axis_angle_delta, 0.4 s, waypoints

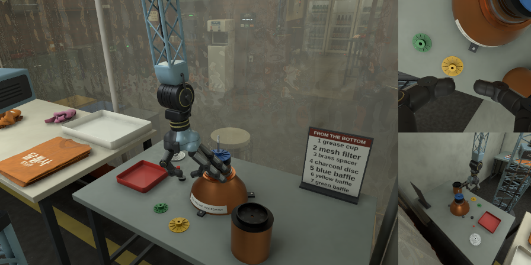R 344 -457 177, 1 -6 -100, 2 -100 6, 26, tips 0 -26 157, 30 123 158, 0 23 160, -30 124 157. Camera -402 -689 693, 88 22 -42, 22 -97 -3

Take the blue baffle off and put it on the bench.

position: 5.9 -3.3 13.0; rotation: 0.08 0.04 1.00 25.4; gripper: 2.6; thumb: 0.0 0.0 0.0; index: 0.0 0.2 -0.2; middle: 0.0 0.0 0.0; ring: 0.0 0.0 0.0
